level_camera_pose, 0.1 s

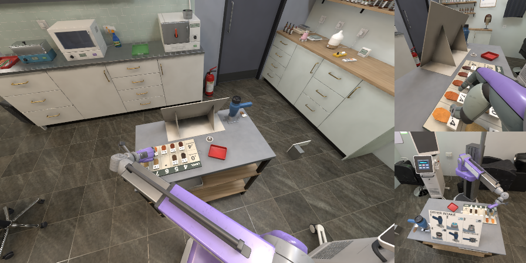R -288 750 476, -18 80 57, 95 -1 30, 18, tips 15 22 122, 15 73 123, 6 36 86, -8 31 78, -18 32 70. Base. Head 20 50. Camera 818, 0 77 64, 100 0 0
R428688369482580557595499530018t500500500i500500500m500500500r500500500l500500500 B500500500 E500500

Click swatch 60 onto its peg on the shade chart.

R442686374481580557594499533023t500496500i500503500r500500499
